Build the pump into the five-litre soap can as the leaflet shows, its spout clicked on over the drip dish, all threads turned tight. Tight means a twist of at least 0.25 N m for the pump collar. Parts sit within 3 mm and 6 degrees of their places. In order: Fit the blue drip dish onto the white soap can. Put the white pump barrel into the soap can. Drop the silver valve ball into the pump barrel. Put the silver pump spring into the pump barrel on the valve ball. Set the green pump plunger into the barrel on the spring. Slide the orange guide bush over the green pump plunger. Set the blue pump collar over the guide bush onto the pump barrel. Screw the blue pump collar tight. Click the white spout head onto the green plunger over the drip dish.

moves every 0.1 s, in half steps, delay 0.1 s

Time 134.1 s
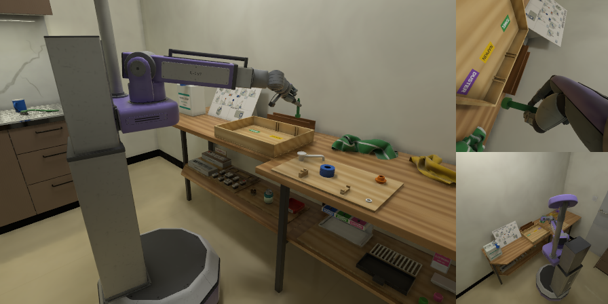C522 R576566564580558517481499598000t515536621i516560622m507533570r492529564l483531556e519531527

R439474642502472498500
R435474638502472500500
R431474638502472500500
R427474636504472500500
R423474634504472500500
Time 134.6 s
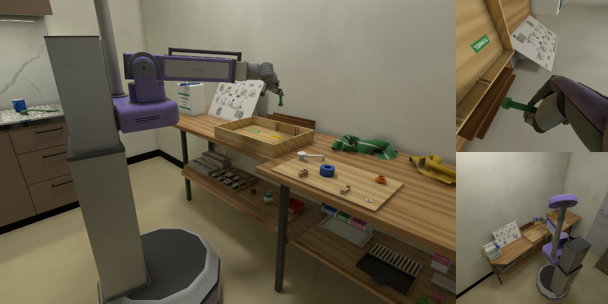C522 R561560600575557534459499591000t515536621i516560622m507533570r492529564l483531556e513526551

R419474632502470500500
R417474629502472500500
R413474627502472500500
R409474623504472498500
R405474621504472498500
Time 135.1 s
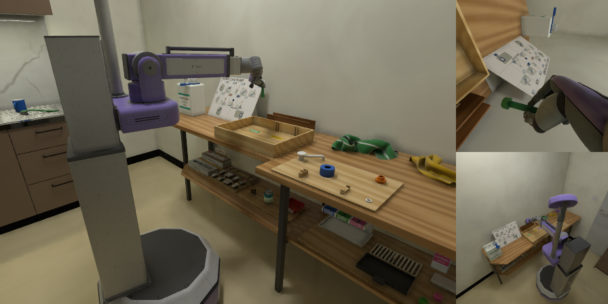C522 R541554633565557551440498580000t515536621i516560622m507533570r492529564l483531556e506522574

R403472619502472500500
R399472617502472500500
R397470613502472500500
R395472609502474502500
R391470607502474502500
